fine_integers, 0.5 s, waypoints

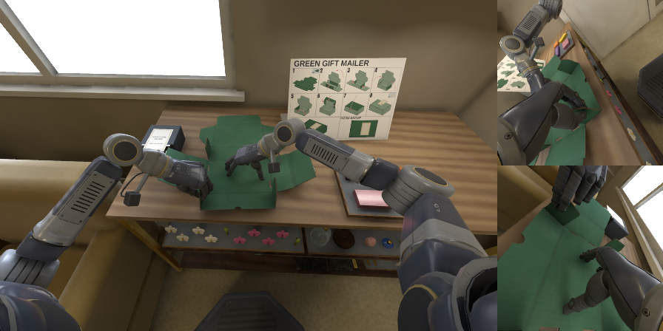R 522 -15 14, 3 3 -100, 23 97 4, 96, tips 16 -11 122, 24 105 124, 5 107 125, -10 41 66, -21 39 60. L 421 122 58, 10 -6 -99, 1 100 -6, 0, tips 15 -42 123, 24 -53 125, 6 -54 125, -10 -43 56, -22 -41 51. Base. Head -3 50. Camera 107 -4 557, 64 -3 -76, -5 -100 0
52162,-1478,1422,3645,30977,551,9600,1607,-1098,12214,2382,10546,12436,516,10692,12502,-967,4056,6596,-2130,3896,5976,42090,12242,5850,110,30442,-955,0,1548,-4197,12344,2350,-5290,12472,621,-5389,12523,-1016,-4276,5583,-2180,-4123,5109,0,0,0,-527,8709

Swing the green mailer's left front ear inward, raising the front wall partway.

51874,-1598,-19,3609,31167,-28,9600,1793,-786,12306,2387,10556,12473,555,10846,12598,-969,4060,6599,-2150,3894,5920,46547,12232,6770,225,32772,-1147,4,2169,-8185,9791,1836,-3262,11339,402,-3126,11059,-1036,-4285,5560,-2130,-4108,5121,9,-6,-3,-525,8709
